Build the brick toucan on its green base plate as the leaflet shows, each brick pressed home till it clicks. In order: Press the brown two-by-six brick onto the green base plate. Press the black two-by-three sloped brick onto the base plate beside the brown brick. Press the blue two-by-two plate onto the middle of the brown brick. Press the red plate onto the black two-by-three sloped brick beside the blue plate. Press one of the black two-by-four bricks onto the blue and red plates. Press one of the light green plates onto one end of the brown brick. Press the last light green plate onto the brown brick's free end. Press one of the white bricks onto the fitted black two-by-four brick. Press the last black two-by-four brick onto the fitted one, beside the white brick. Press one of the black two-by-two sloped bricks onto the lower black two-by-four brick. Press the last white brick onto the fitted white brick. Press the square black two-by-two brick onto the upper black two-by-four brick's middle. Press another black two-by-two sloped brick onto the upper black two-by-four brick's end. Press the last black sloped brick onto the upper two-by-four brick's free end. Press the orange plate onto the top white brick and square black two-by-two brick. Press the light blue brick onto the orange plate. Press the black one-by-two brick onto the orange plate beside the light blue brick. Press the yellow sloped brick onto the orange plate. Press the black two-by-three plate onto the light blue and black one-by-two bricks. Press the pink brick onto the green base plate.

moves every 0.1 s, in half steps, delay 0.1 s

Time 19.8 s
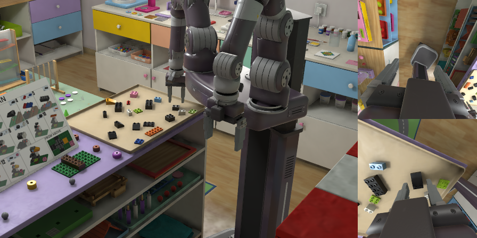C528 R500749772500600500600500492047e506626751 L535683561500600500424500565094e562573597

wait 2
R500508500
R500516500500502500500
R500520500
R500522500
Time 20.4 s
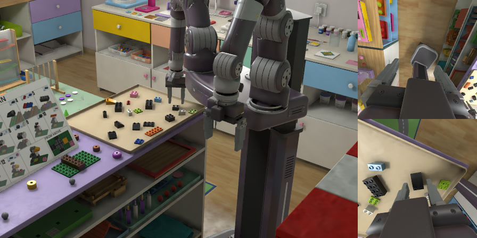C528 R500751772500600500600500491047e506627752 L535683561500600500424500565094e562573597

R501520498
R501516498
hold
hold
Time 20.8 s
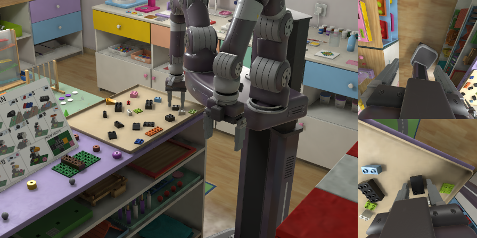C528 R500756772500600500600500491047e506632753 L535683561500600500424500565094e562573597

hold
R500498500500500500472
hold
hold
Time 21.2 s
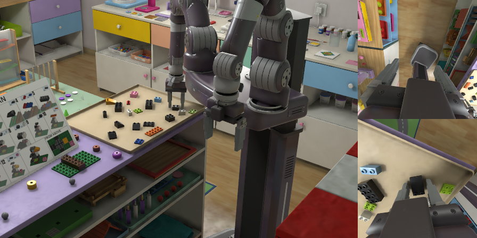C528 R500756772500600500600500491033e506632753 L535683561500600500424500564094e562573597

hold
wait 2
R499476497
R498452495
R488442480500490500500
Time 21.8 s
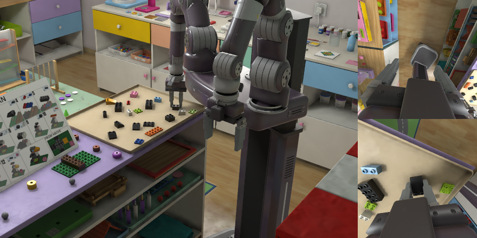C528 R500754772500600500600500491030e506630753 L535683561500600500424500564094e562573597

R476444461500480500500
R462462445498472499500
R453484436497466501500
R452496435499464502500
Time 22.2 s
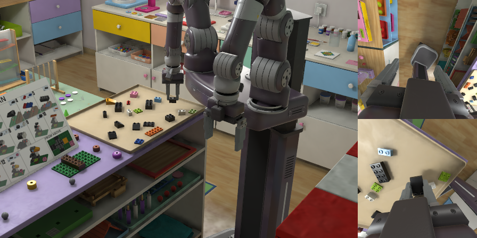C528 R495743765500600501600500504030e502619746 L536683561500600500424500564094e562573597

R452498433499464502500
R451496432500462500500
R452496430498462499500
R453496431497464501500
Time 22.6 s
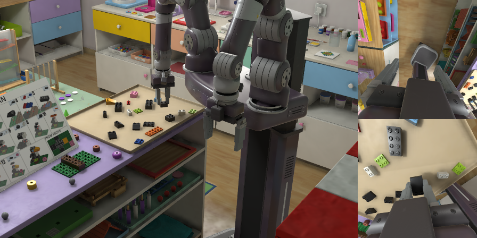C528 R484742751500600501595500532030e492617738 L535683561500600500424500565094e562573597

R452498433499464502500
R451498432500462500500
R450496434500462500500
R452496433500464500500
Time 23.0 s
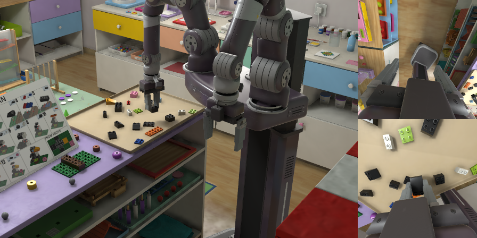C528 R473742736500600500582500557030e482616728 L535683561500600500424500565094e562573597

R452498433499464502500
R451498432499462502500
R452498433498462499500
R452498433498464499500
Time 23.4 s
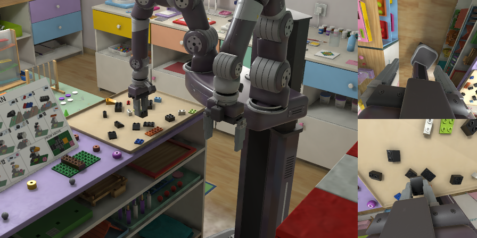C528 R462741721500600501563500577030e474616715 L535683560500600500424500565094e562573597

R451498432499462502500e479504443 Le500498500
R452498433499462502500e482506445
R452496433497464501500e479506447
R452496433498464499500e482506449 Le500498500
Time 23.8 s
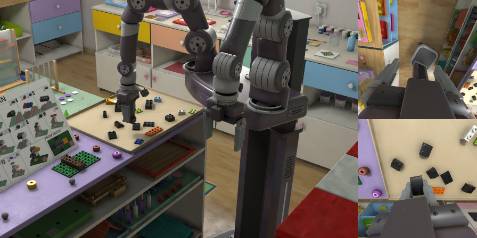C528 R451741707500600501539499592030e469616703 L535683560500600500424500565094e562573597

R451496432498462499500
R452498433497462501500
R450498434499464502500
R452498435499464502500
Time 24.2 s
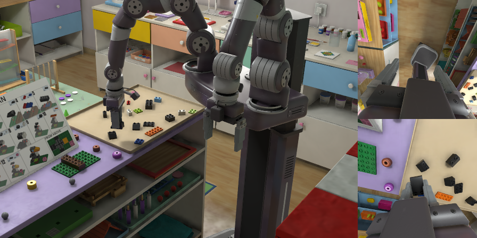C528 R440740692500600500512500599030e465618692 L535683560500600500424500565094e562573596

R452496433497462501500
R452496435497462501500
R452496435500464500500
R452498435500464500500
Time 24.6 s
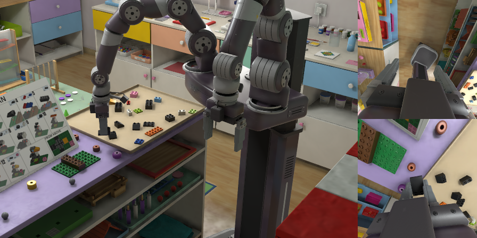C528 R429739677500600500484500599030e461621682 L535683560500600500424500565094e562573596

R452498435497462501500
R452496435497464501500
R452496435499464502500
R452496435499464502500
